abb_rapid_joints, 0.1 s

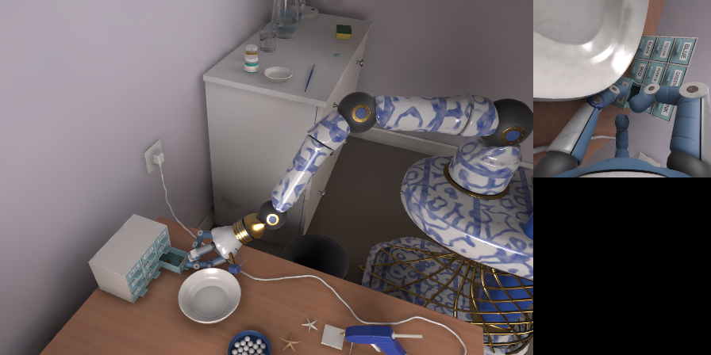R joints -14 85 28 69 -5 -27 -1, 694 403 32, 69 53 -50, 64 -13 75, 10, tips 0 0 146, 16 10 108, -17 10 108. Torso joints 358. Camera 315 898 838, 26 -72 -65, -93 -37 4
MoveAbsJ [-13.7,84.9,28.3,68.6,-4.6,-26.9,-0.9], vmax, fine, tool0;
g_MoveTo 9.7;
Set_thumb [0.0,0.2,146.4];
Set_index [16.4,9.6,108.1];
Set_middle [-16.8,9.6,107.9];
Set_torso [358.2];

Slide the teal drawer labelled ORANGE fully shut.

MoveAbsJ [-13.9,86.1,28.3,67.1,-5.2,-26.6,-0.8], vmax, fine, tool0;
g_MoveTo 10.1;
Set_index [16.4,9.8,108.6];
Set_middle [-16.9,9.7,107.9];
